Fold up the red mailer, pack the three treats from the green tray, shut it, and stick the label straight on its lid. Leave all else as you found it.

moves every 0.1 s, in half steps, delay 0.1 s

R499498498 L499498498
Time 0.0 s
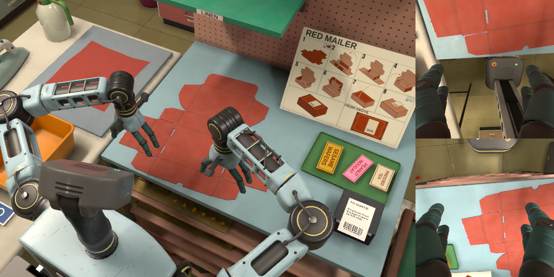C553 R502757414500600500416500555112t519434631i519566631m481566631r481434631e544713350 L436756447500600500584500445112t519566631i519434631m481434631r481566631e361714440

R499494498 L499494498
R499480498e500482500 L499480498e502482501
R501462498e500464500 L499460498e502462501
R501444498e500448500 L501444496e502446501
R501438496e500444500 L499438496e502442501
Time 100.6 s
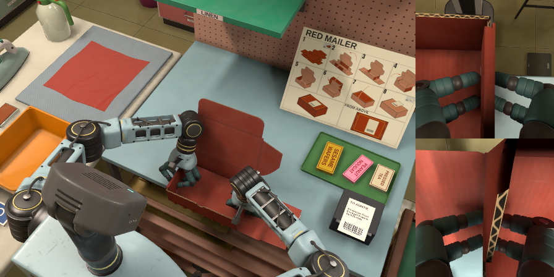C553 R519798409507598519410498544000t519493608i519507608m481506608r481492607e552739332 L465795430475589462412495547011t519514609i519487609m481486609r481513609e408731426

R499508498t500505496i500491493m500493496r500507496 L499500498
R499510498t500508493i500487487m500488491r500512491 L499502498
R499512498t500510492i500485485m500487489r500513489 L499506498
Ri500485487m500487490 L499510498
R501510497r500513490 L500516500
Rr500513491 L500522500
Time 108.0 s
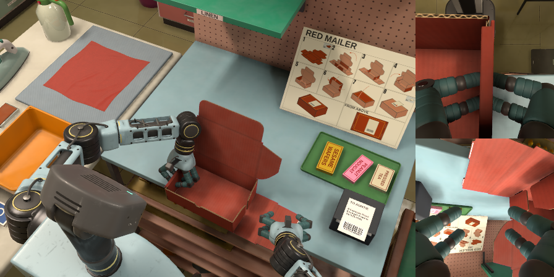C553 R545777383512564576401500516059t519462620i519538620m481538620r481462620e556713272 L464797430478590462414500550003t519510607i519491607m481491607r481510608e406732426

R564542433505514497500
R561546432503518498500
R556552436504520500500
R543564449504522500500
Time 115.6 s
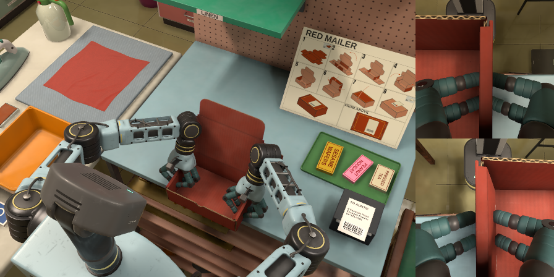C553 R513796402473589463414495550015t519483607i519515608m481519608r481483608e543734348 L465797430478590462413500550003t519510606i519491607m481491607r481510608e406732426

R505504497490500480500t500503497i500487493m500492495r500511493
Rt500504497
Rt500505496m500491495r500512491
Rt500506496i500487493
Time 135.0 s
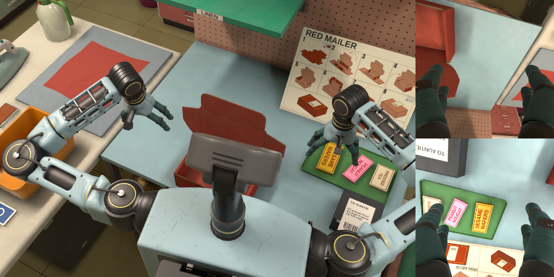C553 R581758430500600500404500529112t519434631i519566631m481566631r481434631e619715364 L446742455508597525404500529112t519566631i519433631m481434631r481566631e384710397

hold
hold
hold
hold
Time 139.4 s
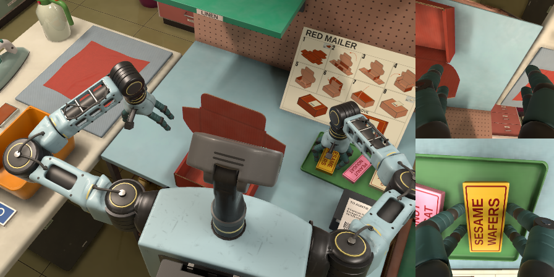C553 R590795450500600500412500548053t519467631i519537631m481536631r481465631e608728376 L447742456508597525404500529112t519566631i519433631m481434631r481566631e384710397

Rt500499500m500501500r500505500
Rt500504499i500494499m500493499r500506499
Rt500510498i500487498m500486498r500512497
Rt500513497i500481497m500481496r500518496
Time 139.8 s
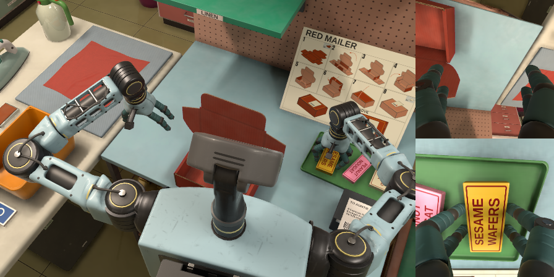C553 R590795450500600500412500548051t519468631i519536631m481535631r481468631e608728376 L447742456508597525404500529112t519566631i519433631m481434631r481566631e384710397

Rm500482497
Rt500510498m500482497
hold
R501496497
R501484497
R501466496
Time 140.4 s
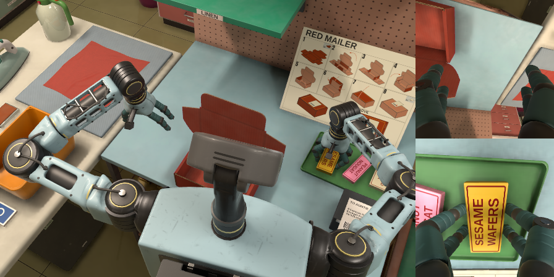C553 R590795450500600500412500548047t519470630i519533631m481533631r481469631e608728376 L447742456508597525404500529112t519566631i519433631m481434631r481566631e384710397

R498448494
R496436489
R493436486
R491444482
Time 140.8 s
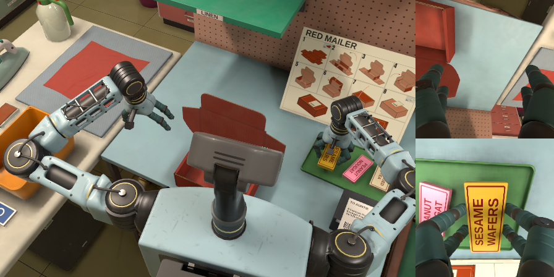C553 R589786449500600500412500548047t519470630i519533631m481532631r481469631e610725375 L447742456508597525404500529112t519566631i519433631m481434631r481566631e384710397

R493462486
hold
hold
hold
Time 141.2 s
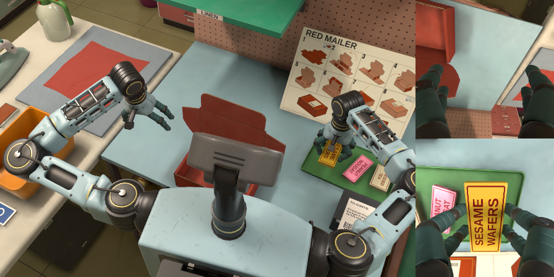C553 R588781447500600500412500548047t519470630i519533631m481532631r481469631e611723374 L447742456508597525404500529112t519566631i519433631m481434631r481566631e384710397

hold
R493476481
R482456464
R465448434
R447458409e534484453
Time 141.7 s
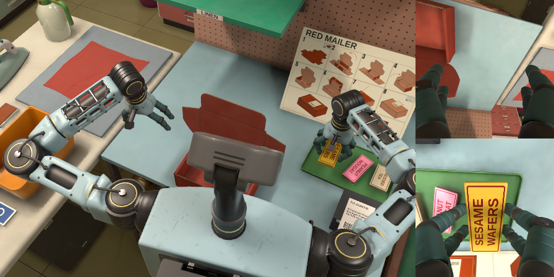C553 R587777445500600500412500548046t519470630i519533631m481532631r481469631e614722371 L447742456508597525404500529112t519566631i519433631m481434631r481566631e384710397

R430474391
R420486387
R412494387
R405496392
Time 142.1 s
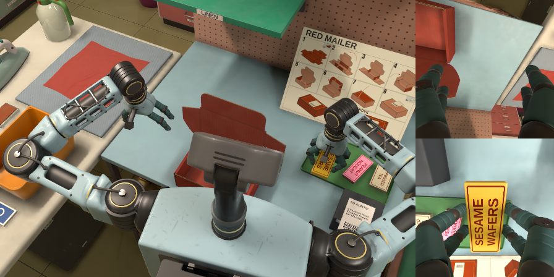C553 R576773428501600501412500548046t519470630i519533631m481532631r481469631e619720364 L447742456508597525404500529112t519566631i519433631m481434631r481566631e384710397

R397494399
R387494412e487502524
R378494440
R370494471
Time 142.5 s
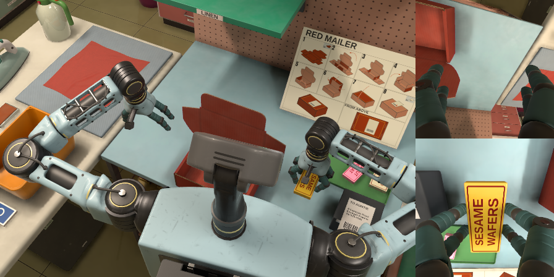C553 R559772413501600501412500548046t519470630i519533631m481532631r481469631e617721366 L447742456508597525404500529112t519566631i519433631m481434631r481566631e385710397

R365496505
R366498530
R368500546
R371500556
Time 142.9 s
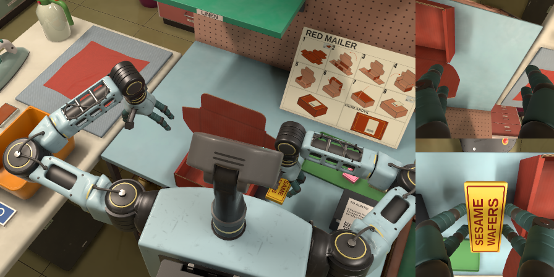C553 R538772414501600500412501548046t519470630i519533631m481532631r481469631e603723382 L447742456507597525404500529112t519566631i519433631m481434631r481566631e385710397

R373502559
R373502561e378496568
R373506561e374494557
R373508561e372494545
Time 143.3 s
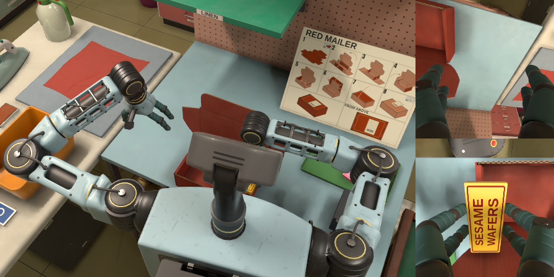C553 R517772424501600499412501548046t519470630i519533631m481532631r481469631e584723395 L447742456507597525404500529112t519566631i519433631m481434631r481566631e385710397

R376516562e366498534
R383530560e367506521
R406560547e388518509
R431586534
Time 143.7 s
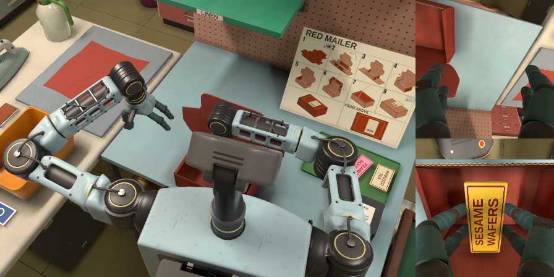C553 R497775434501600499412501548046t519470630i519533631m481532631r481469631e562723399 L447742456507597525404500529112t519566631i519433631m481434631r481566631e385710397

R462592518
R484580508
R497566503
R500554500
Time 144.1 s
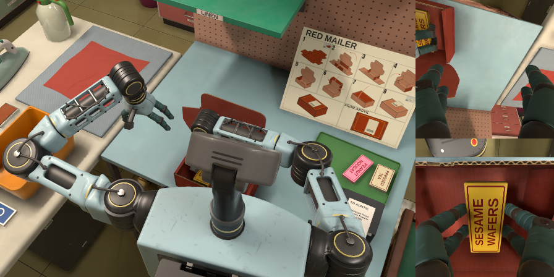C553 R490789438501600499412501548046t519470630i519533631m481532631r481469631e555729398 L447742456508597525404500529112t519566631i519433631m481434631r481566631e385710397

R502536499
R501518497
hold
hold
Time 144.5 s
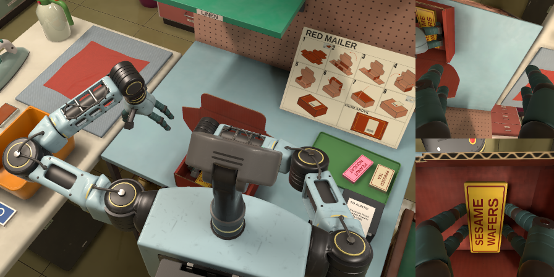C553 R490795438500600500412500548046t519470630i519533631m481532631r481469631e554731397 L447742456508597525404500529112t519566631i519433631m481434631r481566631e385710397

hold
Rt500505500i500492499m500492499r500508499
Rt500501500i500501500m500499500r500500501
Rt500498500i500502500m500502500r500498500
Rt500496500i500504500m500504500r500496500
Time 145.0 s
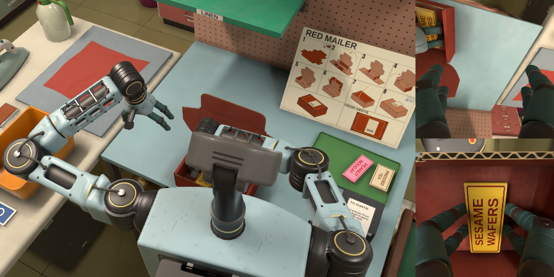C553 R490795438500600500412500548049t519469631i519534631m481534631r481468631e554731397 L447742456508597525404500529112t519566631i519433631m481434631r481566631e385710397

Rt500490500i500508500m500508500r500490500
Rt500490500i500508500m500508500r500490500
Rt500494500i500504500m500505500r500491500
Rr500496500
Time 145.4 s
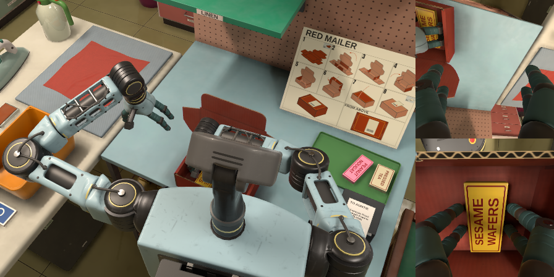C553 R490795438500600500412500548066t519459631i519541631m481541631r481460631e554731397 L447742456508597525404500529112t519566631i519433631m481434631r481566631e385710397

R501484497r500499500
R501458497r500501500
R508424497
R519396493e526452512
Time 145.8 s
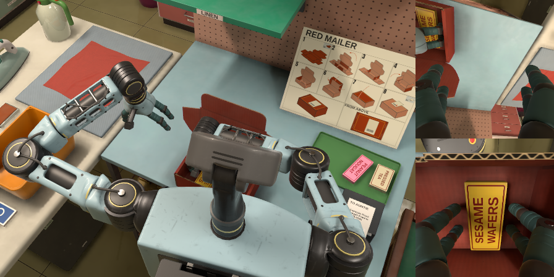C553 R490792438500600500412500548066t519459631i519542631m481541631r481458631e555729398 L447742456508597525404500529112t519566631i519433631m481434631r481566631e385710397

R540390481r500501500e551448511
R569406466
R595434450
R614460439
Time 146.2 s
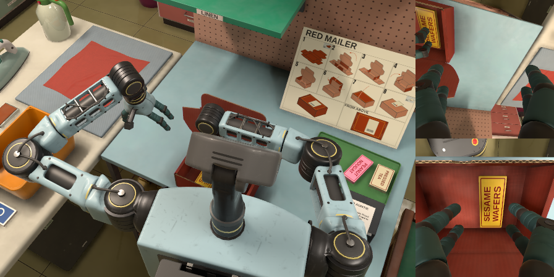C553 R497776435500600501412499548066t519459631i519542631m481541631r481458631e567722399 L447742456508597525404500529112t519566631i519433631m481434631r481566631e385710397

R624478431
R630488429
R629494427
R629498427
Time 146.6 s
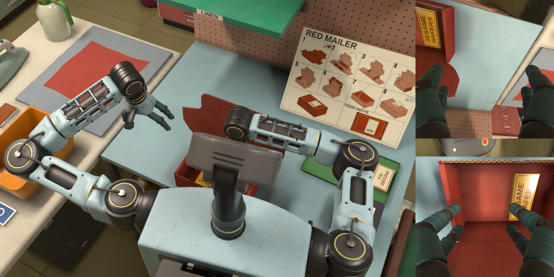C553 R516772425499600501412499547066t519459631i519542631m481541631r481459631e589723392 L447742456508597525404500529112t519566631i519433631m481434631r481566631e385710397

R630500429e618498421
R633500432e612490410
R635500444
R637502461497502499500
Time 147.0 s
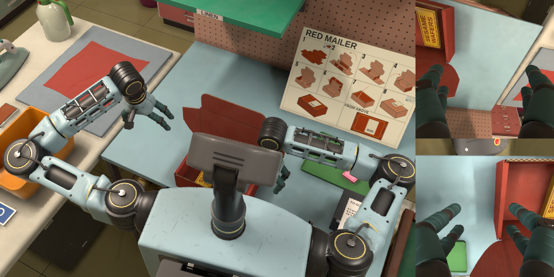C553 R537771414499600501412499547066t519459631i519542631m481541631r481459631e608722378 L447742456508597525404500529112t519566631i519433631m481434631r481566631e384710397

R635504491497506499500
R632506524497510499500
R632508546497514499500
R634508551499520498500
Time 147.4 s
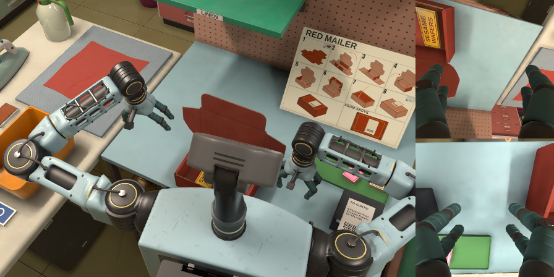C553 R559772414499600500414499550066t519459631i519542631m481541631r481459631e619721364 L447742456508597525404500529112t519566631i519433631m481434631r481566631e384710397

R637508543499524498500
R642506533501530497500
R643506529501532497500
R643506531501532497500
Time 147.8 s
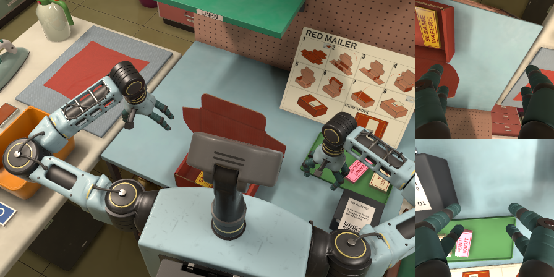C553 R581773421499600500421500562066t519459631i519542631m481541631r481459631e623720355 L447742456508597525404500529112t519566631i519433631m481434631r481566631e384710397

R631516544499528498500e504492492
R614528562499522498500e491500522
R586544571
R561556567501508497500
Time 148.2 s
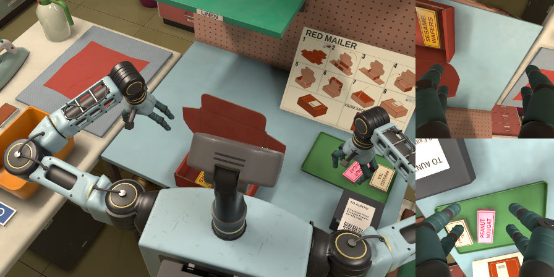C553 R601776429499600499431500573066t519459631i519542631m481541631r481459631e622720357 L447742456508597525404500529112t519566631i519433631m481434631r481566631e384710397

R535554549
R518538525
hold
hold
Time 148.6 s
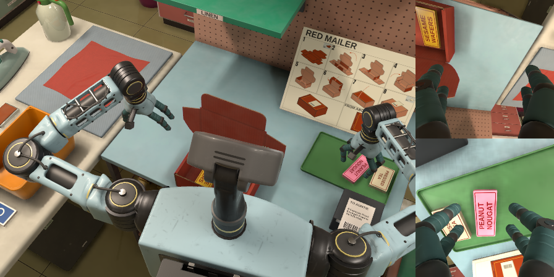C553 R607784437500600499433501574066t519459631i519542631m481541631r481459631e620723361 L447742456508597525404500529112t519566631i519433631m481434631r481566631e384710397

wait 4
R500498500
hold
hold
hold
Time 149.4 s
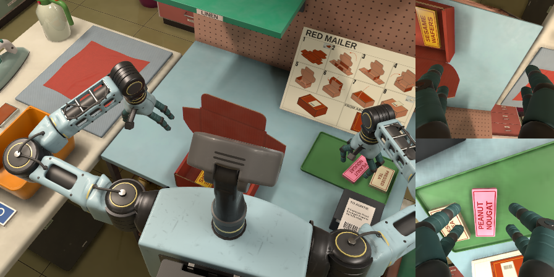C553 R607784437500600500433501574066t519459631i519542631m481541631r481459631e619723362 L447742456508597525404500529112t519566631i519433631m481434631r481566631e384710397

R499516498t500504500i500496500m500496500r500504500
R499534498501498502500t500507500i500489500m500490500r500510500
R499544498t500503500i500497500m500497500r500503500
R499544498t500509499i500486498m500486498r500514498
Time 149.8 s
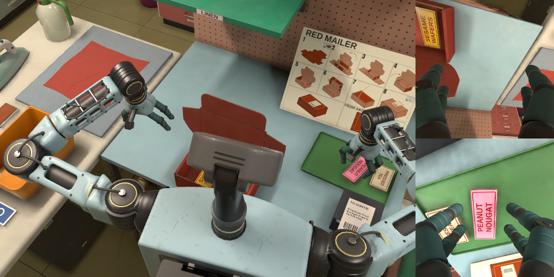C553 R607788437500600500433500574055t519464631i519535631m481536631r481464631e619725362 L447742456508597525404500529112t519566631i519433631m481434631r481566631e384710397

R499540498t500499500i500502500m500502500r500498500
R499538496
R499526498
hold
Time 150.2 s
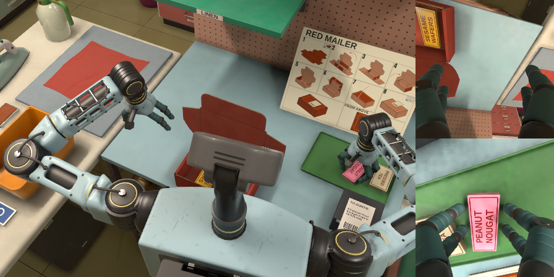C553 R607795437499600500432500574056t519463631i519536631m481536631r481464631e618727362 L447742456508597525404500529112t519566631i519433631m481434631r481566631e384710397

hold
hold
Rt500505500i500495500m500495500r500505500
hold
Rt500505500i500495500m500495500
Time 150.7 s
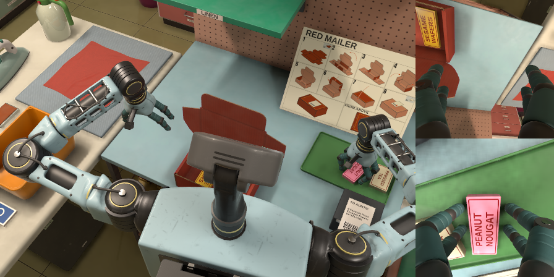C553 R607795437500600500432500574051t519466631i519534631m481534631r481465631e618727362 L447742456508597525404500529112t519566631i519433631m481434631r481566631e384710397

Rt500505500i500495500m500495500r500505500
Rt500505500i500495500m500495500r500505500
Rt500504500i500495500m500495500r500505500
Rt500501500i500495500m500495500r500505500
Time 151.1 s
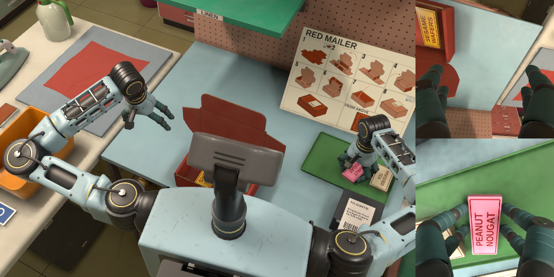C553 R607795437500600500432500574042t519471631i519530631m481529631r481469631e618727362 L447742456508597525404500529112t519566631i519433631m481434631r481566631e384710397

Rt500499500i500501500m500495500r500505500
Rt500501500i500499500m500498500r500502500
Rt500506499i500492498m500493498r500508498
Rt500510498i500485496m500486496r500514496
Rt500512497i500482495m500483495r500518495
Ri500483496
Rt500510498r500516496
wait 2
R501496497
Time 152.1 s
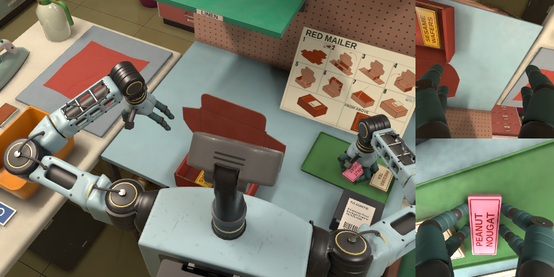C553 R607795437500600500432500574038t519473630i519527631m481527631r481472631e618727362 L447742456508597525404500529112t519566631i519433631m481434631r481566631e384710397

R501484497
R499466496
R497448492
R494436489
R493436486
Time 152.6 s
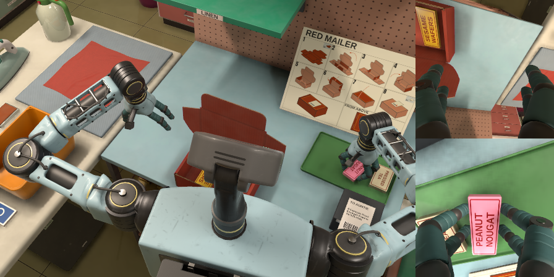C553 R607790437500600500432500574038t519473630i519527631m481527631r481472631e619725361 L447742456508597525404500529112t519566631i519433631m481434631r481566631e384710397

R491444482
R493462486
hold
hold
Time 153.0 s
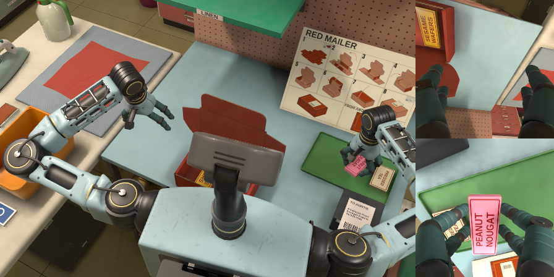C553 R606781435500600500432500574038t519473630i519527631m481527631r481472631e621723359 L447742456508597525404500529112t519566631i519433631m481434631r481566631e384710397

hold
hold
R491476482500496500500e507486489
R479456465500490500500e514478474
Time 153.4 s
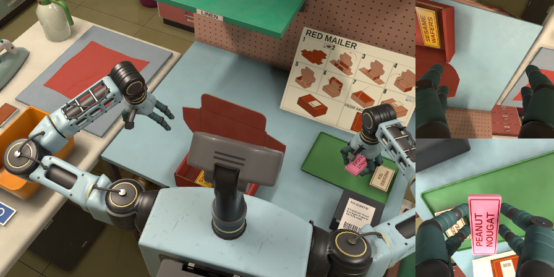C553 R606781434500600500432500574038t519473630i519527631m481527631r481472631e621722359 L447742456508597525404500529112t519566631i519433631m481434631r481566631e384710397

R453450443500482500500
R427458429500476500500
R399474433500474500500
R379484448500476500500
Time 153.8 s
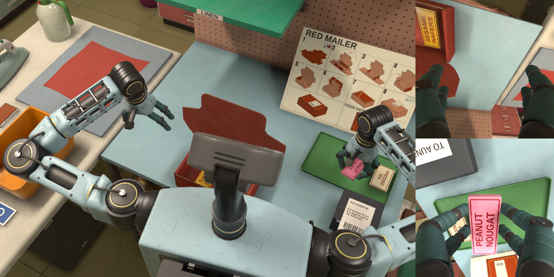C553 R596774425500600501424500565038t519473630i519527631m481527631r481472631e624719353 L447742456508597525404500529112t519566631i519433631m481434631r481566631e384710397

R365492464498478501500
R359496471498480501500
R358496467498482501500e476508556
R361494457500482500500e474504556
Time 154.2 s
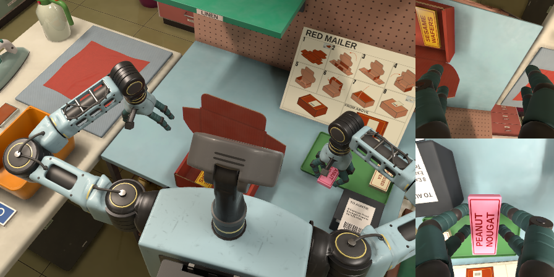C553 R574773419501600500417500556038t519473630i519527631m481527631r481472631e621721359 L447742456507597525404500529112t519566631i519433631m481434631r481566631e385710397

R367492444501482502500
R371492439501484502500
R371494462499488503500
R368496493
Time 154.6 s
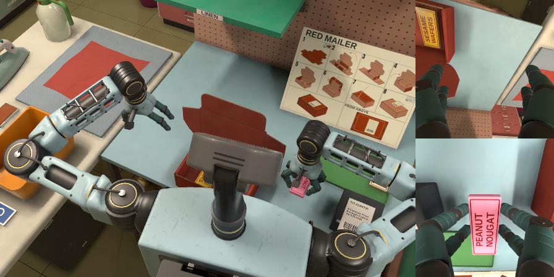C553 R553772411501600501413500549038t519473630i519527631m481527631r481472631e616722369 L447742456507597525404500529112t519566631i519433631m481434631r481566631e385710397

R364498524
R364500541
R363502546e389504592
R365506545e383500581
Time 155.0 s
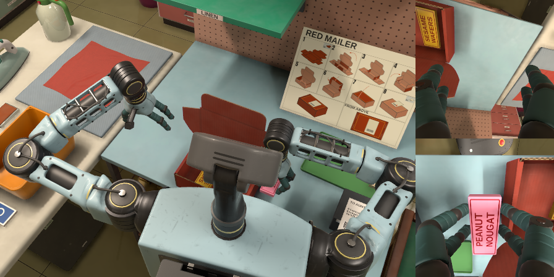C553 R531772417501600499412501548038t519473630i519527631m481527631r481472631e600723385 L447742456507597525404500529112t519566631i519433631m481434631r481566631e385710397

R367516544
R375530543
R399562539
R428588531
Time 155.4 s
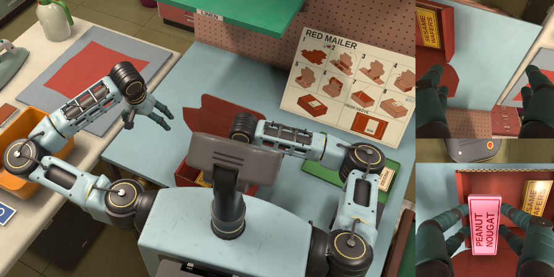C553 R510776424501600499412501547038t519473630i519527631m481527631r481472631e581725395 L447742456507597525404500529112t519566631i519433631m481434631r481566631e385710397

R460594519
R482582509
R494568502
R499556498
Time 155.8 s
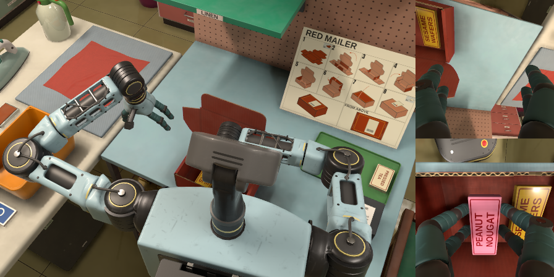C553 R505791427500600499412501547038t519473630i519527631m481527631r481472631e575731395 L447742456508597525404500529112t519566631i519433631m481434631r481566631e385710397

R499536498
R501518497
hold
hold
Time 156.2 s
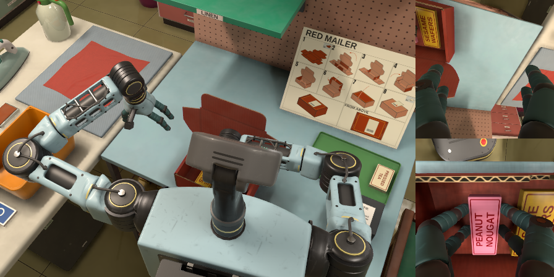C553 R505795427500600500412500547038t519473630i519527631m481527631r481472631e574733395 L447742456508597525404500529112t519566631i519433631m481434631r481566631e385710397

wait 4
R503500497
hold
hold
hold
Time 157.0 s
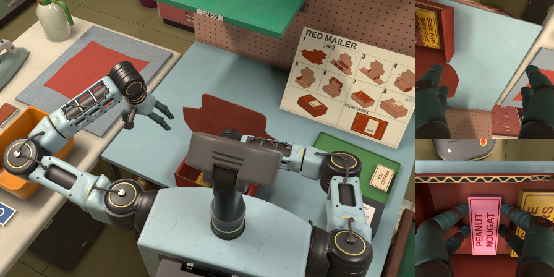C553 R505795427500600500412500547038t519473630i519527631m481527631r481472631e575733395 L447742456508597525404500529112t519566631i519433631m481434631r481566631e385710397

Rt500507498i500488497m500488497r500511497
Rt500503499i500496499m500496499r500504499
Rt500499500i500501500m500501500r500499500
Rt500497500i500503500m500503500r500497500
Rt500495500i500505500m500505500r500495500
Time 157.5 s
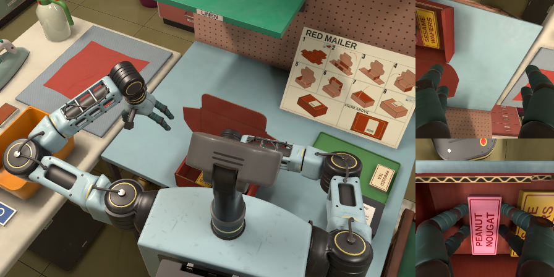C553 R505795427500600500412500547042t519471630i519529631m481528631r481470631e575733395 L447742456508597525404500529112t519566631i519433631m481434631r481566631e385710397

Rt500493500i500507500m500508500r500493500
Ri500505500m500508500
Rt500497500m500508500r500497500
R501494497t500500501r500498501
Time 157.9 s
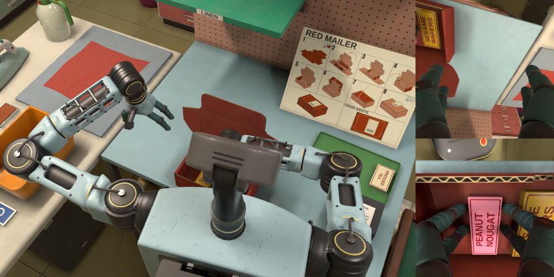C553 R505795427500600500412500547054t519464630i519535631m481535631r481465631e575733395 L447742456508597525404500529112t519566631i519433631m481434631r481566631e385710397

R501472497
R504442499m500499501r500500501e505466509
R515410501m500497501r500501500e516452509
R532390499
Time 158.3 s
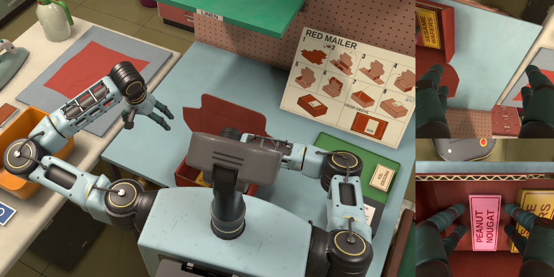C553 R505790427500600500412500547054t519465631i519535631m481538631r481463631e576729396 L447742456508597525404500529112t519566631i519433631m481434631r481566631e385710397

R560396489m500498500
R586416473
R609444454
R621468441
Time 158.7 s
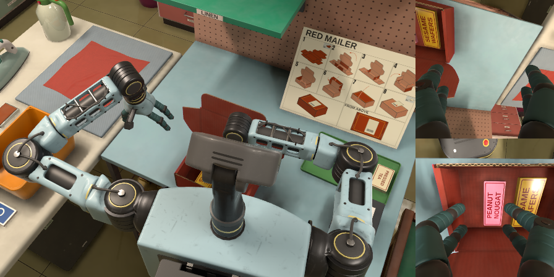C553 R515775425500600500412499547054t519465631i519535631m481536631r481464631e587723393 L447742456508597525404500529112t519566631i519433631m481434631r481566631e385710397

R627484434
R631494433
R632498437
R636502446e601488393
